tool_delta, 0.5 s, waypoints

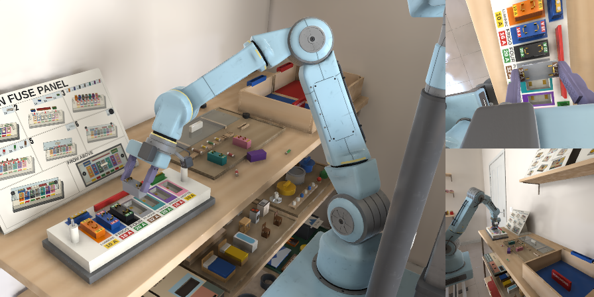R -149 556 855, -35 83 -44, -78 1 63, 55. Base. Camera 677, 2 47 88, 100 -5 0

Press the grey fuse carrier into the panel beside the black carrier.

R478501531500500500490 B500500500
